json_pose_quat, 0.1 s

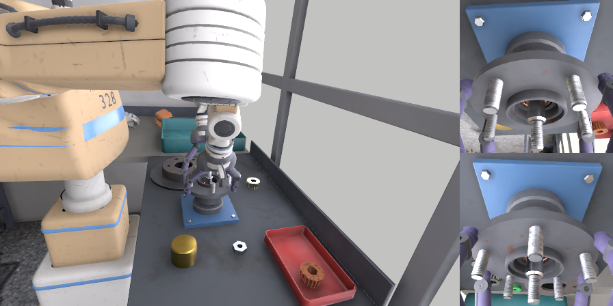R 344 -132 97, 0 38 -92, -100 0 0, 108, tips 0 -63 147, 0 62 147. L 346 -53 95, 1 -39 -92, 100 1 0, 116, tips 0 65 147, 0 -67 147. Base. Camera 237 -662 427, 25 89 -38, 97 -24 8
{"right": {"position": [0.344, -0.132, 0.097], "rotation": [0.140, -0.694, 0.693, 0.138], "gripper": 0.108, "thumb": [0.000, -0.063, 0.147], "index": [0.000, 0.062, 0.147]}, "left": {"position": [0.346, -0.053, 0.095], "rotation": [0.141, 0.691, 0.695, -0.138], "gripper": 0.116, "thumb": [0.000, 0.065, 0.147], "index": [0.000, -0.067, 0.147]}, "base": [0.000, 0.000, 0.000]}

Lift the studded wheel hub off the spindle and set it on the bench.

{"right": {"position": [0.344, -0.123, 0.101], "rotation": [0.141, -0.694, 0.692, 0.141], "gripper": 0.093, "thumb": [0.000, -0.025, 0.146], "index": [0.000, 0.006, 0.140]}, "left": {"position": [0.345, -0.061, 0.100], "rotation": [0.143, 0.691, 0.695, -0.140], "gripper": 0.101, "thumb": [0.000, 0.029, 0.149], "index": [0.000, -0.010, 0.145]}}
